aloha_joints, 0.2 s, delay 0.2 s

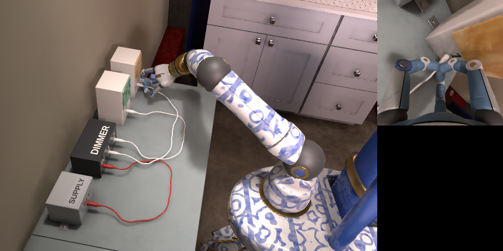R joints 24 60 -51 87 108 60 -47, 536 -478 32, 72 -16 -67, 14 -92 36, 1, tips 0 -10 132, 5 3 129, -9 6 133. Torso joints 463. Base. Camera 450 620 904, -7 -71 -70, -99 0 11
[0.427, 1.049, -0.885, 1.518, 1.878, 1.054, -0.812, 0.01, 0.000, -0.010, 0.132, 0.005, 0.003, 0.129, -0.009, 0.006, 0.133, 0.463, 0.000, 0.000, 0.000]

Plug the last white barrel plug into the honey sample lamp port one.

[0.430, 1.053, -0.879, 1.510, 1.882, 1.053, -0.812, 0.00, 0.000, -0.001, 0.127, -0.001, -0.001, 0.125, 0.003, -0.002, 0.125, 0.463, 0.000, 0.000, 0.000]
